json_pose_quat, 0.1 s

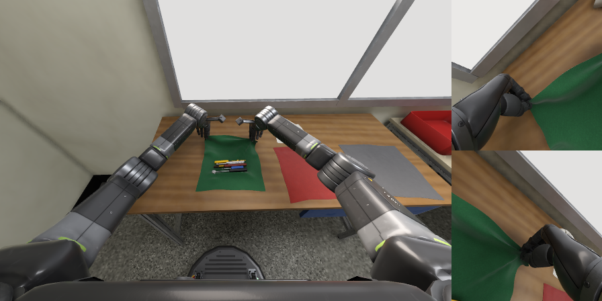R 642 -140 889, -5 0 -100, 100 3 -5, 0, tips 15 40 125, 22 51 126, 4 48 126, -13 47 121, -27 49 110. L 656 97 892, -5 1 -100, -100 5 5, 0, tips 13 -42 124, 19 -50 126, 4 -50 125, -13 -47 122, -28 -49 109. Base. Head 0 49. Camera 75 -1 1446, 65 0 -76, 0 -100 0
{"right": {"position": [0.642, -0.140, 0.889], "rotation": [0.019, -0.698, -0.716, 0.018], "gripper": 0.000, "thumb": [0.015, 0.040, 0.125], "index": [0.022, 0.051, 0.126], "middle": [0.004, 0.048, 0.126], "ring": [-0.013, 0.047, 0.121], "little": [-0.027, 0.049, 0.110]}, "left": {"position": [0.656, 0.097, 0.892], "rotation": [0.016, 0.690, -0.723, -0.021], "gripper": 0.000, "thumb": [0.013, -0.042, 0.124], "index": [0.019, -0.050, 0.126], "middle": [0.004, -0.050, 0.125], "ring": [-0.013, -0.047, 0.122], "little": [-0.028, -0.049, 0.109]}, "base": [0.000, 0.000, 0.000], "head": [-0.001, 0.849]}

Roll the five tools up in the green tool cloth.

{"right": {"position": [0.656, -0.140, 0.875], "rotation": [0.007, -0.700, -0.714, 0.007], "thumb": [0.017, 0.064, 0.115], "index": [0.019, 0.037, 0.120], "middle": [0.005, 0.041, 0.122], "little": [-0.027, 0.050, 0.110]}, "left": {"position": [0.671, 0.096, 0.877], "rotation": [0.004, 0.690, -0.723, -0.009], "thumb": [0.017, -0.065, 0.114], "index": [0.019, -0.038, 0.121], "middle": [0.004, -0.045, 0.123], "little": [-0.028, -0.050, 0.109]}}
